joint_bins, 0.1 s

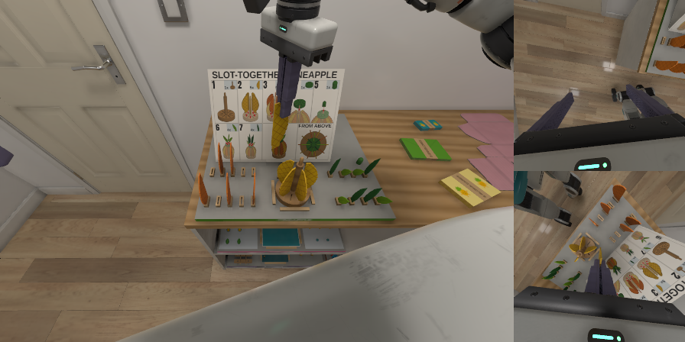R joints 108 40 -86 95 -75 104 -48, 463 -190 293, 1 0 -100, 96 26 1, 2. L joints -27 130 37 94 125 -91 26, 435 357 330, 0 0 -100, 0 -100 0, 128. Torso joints 369. Base. Head -18 52. Camera 142 -23 530, 58 -19 -79, -31 -95 0

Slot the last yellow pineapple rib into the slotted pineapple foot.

129 139 127 134 129 130 84 0 128 128 128 127 128 128 128 255 127 128 128 128 128 128
